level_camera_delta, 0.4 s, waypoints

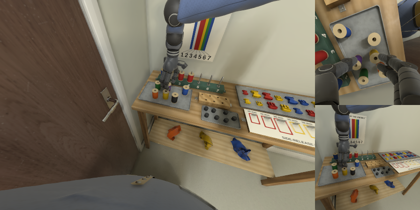R 76 428 546, 0 100 0, -63 0 -78, 54, tips 0 -39 176, 15 38 178, -15 38 178. Base. Camera 542, 0 76 65, 100 0 0

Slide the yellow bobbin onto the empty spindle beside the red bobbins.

R478511483499505501501t500500500i500501500m500501500 B500500500
